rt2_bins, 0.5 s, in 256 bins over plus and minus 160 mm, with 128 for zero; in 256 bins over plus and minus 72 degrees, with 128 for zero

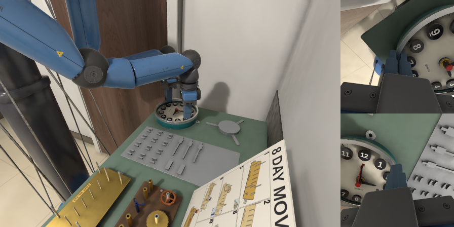R 436 205 76, 0 0 -100, 36 -93 0, 0. L 305 363 49, 0 0 -100, 64 -77 0, 6. Base. Camera 544 -371 477, -25 79 -56, 96 29 -2

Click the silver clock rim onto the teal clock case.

0 125 132 112 128 128 128 255 128 128 126 128 128 128 255 128 128 128
